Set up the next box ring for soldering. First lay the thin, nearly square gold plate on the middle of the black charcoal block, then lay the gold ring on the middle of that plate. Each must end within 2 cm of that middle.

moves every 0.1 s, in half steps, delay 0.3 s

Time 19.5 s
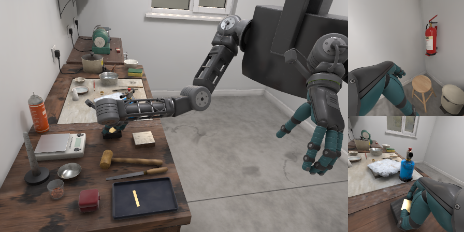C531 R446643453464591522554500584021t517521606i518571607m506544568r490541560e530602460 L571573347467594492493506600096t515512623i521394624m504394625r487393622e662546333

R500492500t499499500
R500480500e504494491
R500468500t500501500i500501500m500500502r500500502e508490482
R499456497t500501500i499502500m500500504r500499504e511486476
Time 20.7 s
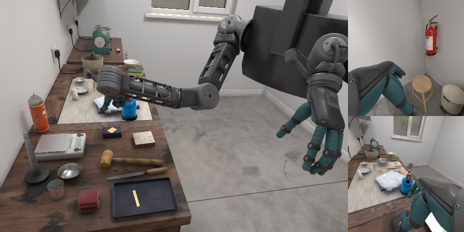C531 R446610453461590518544501590022t517521606i517573607m506544574r490540566e535594448 L571573347467594492493506600096t515512623i521394624m504394625r487393622e662546333

R484414561502486501500e469496515
R479428576502486501500e460508530
R477446590502486501500e454520547
R474464600501486503500e452526562
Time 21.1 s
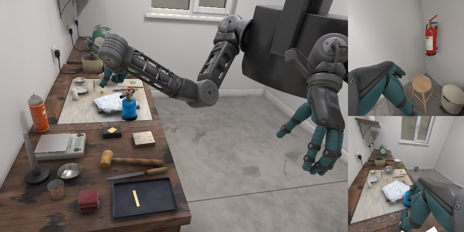C531 R444588461459590514534501594022t517521606i517573607m506544574r490540566e532591448 L571573347467594492493506600096t515512623i521394624m504394625r487393622e662546333

R472480606499486502500e455532576
R471490608499484502500e461528577
R471498608502484501500e471522564
R472500606502486501500e479516552
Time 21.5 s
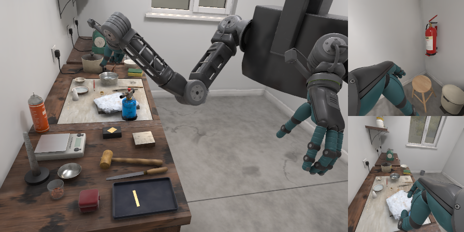C531 R438579482457590510524501597022t517521606i517573607m506544574r490540566e522597460 L571573347467594492493506600096t515512623i521394624m504394625r487393622e662546333

R472502606501486503500e478512549
R471502608501486503500e478510549
R473502609499486502500e477506551
R473506609499486502500
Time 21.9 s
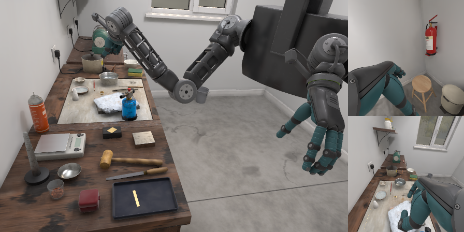C531 R432579505455589505512501599022t517521606i517573607m506544574r490540566e516600473 L571573347467594492493506600096t515512623i521394624m504394625r487393622e663546333

R472516606501486503500
R474530600502486501500
R478548593502486501500
R480566583501486503500
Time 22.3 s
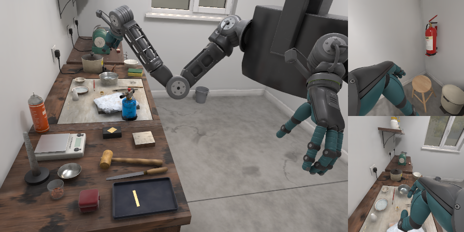C531 R426581528454589500502501600022t517521606i517573607m506544574r490540566e512601484 L571573347467594492493506600096t515512623i521394624m504394625r487393622e662546333

R483584567499486502500
R489598550499486502500
R493608530501486503500e551542532
R499612517501488503500e558542533
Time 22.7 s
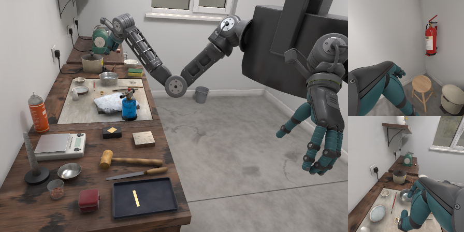C531 R421594546454589495491500600022t517521606i517573607m506544574r490540566e514606492 L571573347467594492493506600096t515512623i521394624m504394625r487393622e662546333

R502612510500488500500e555536520
R501610503499486502500
R501602498499490502500
R503590499500494500500
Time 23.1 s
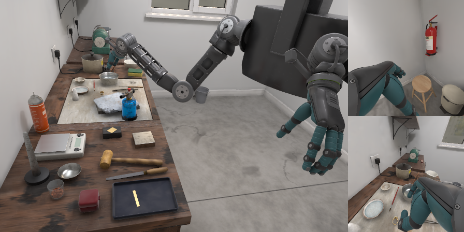C531 R420617551454588491481500598022t517521606i517573607m506544574r490540566e525614498 L571573347467594492493506600096t515512623i521394624m504394625r487393622e662546333

R500568500
R500546500
R500522500
hold
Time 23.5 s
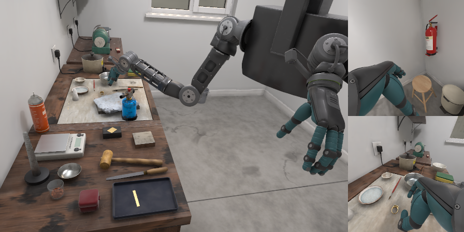C531 R420636551454588488475500597022t517521606i517573607m506544574r490540566e532617499 L571573347467594492493506600096t515512623i521394624m504394625r487393622e662546333

hold
hold
R489508500
R477518498500498500500
R467526496
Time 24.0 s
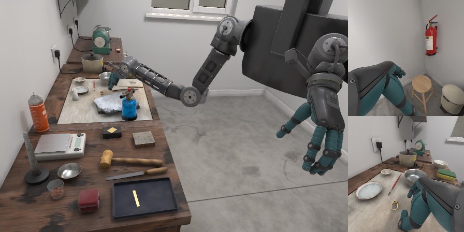C531 R420639551454588488475500597022t517521606i517573607m506544574r490540566e532618499 L571573347467594492493506600096t515512623i521394624m504394625r487393622e662546333

R464530497500496500500
R470534498
R481534498
R492526499
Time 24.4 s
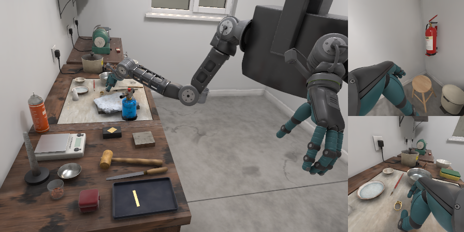C531 R415643550454588488474500597022t517521606i517573607m506544574r490540566e528616500 L571573347467594492493506600096t515512623i521394624m504394625r487393622e662546333

R498518499
hold
hold
hold
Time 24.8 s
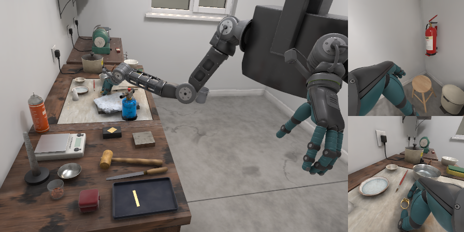C531 R411649550454588487473500596022t517521606i517573607m506544574r490540566e527615501 L571573347467594492493506600096t515512623i521394624m504394625r487393622e662546333

Rt500505500i500496501
R502504501500500500500
Ri500495500
Ri501495500
Rt500502500i500495500
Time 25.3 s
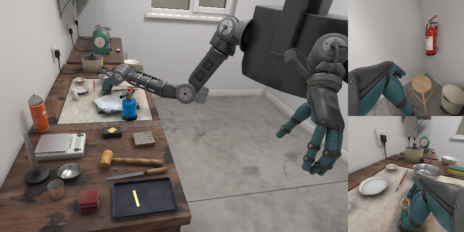C531 R411650551454588487473500596018t517524606i517570608m506544574r490540566e527615501 L571573347467594492493506600096t515512623i521394624m504394625r487393622e662546333

Rt500497500i501495500
R501504498i501495500
Ri501495500
Ri500496501
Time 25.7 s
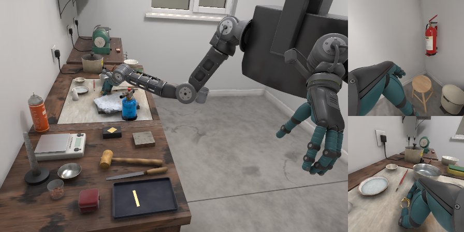C531 R411650551454588487473500596013t517526606i518565608m506544574r490540566e527615501 L571573347467594492493506600096t515512623i521394624m504394625r487393622e662546333

Ri500496501
Ri500495500
Ri501495500
Ri500499499
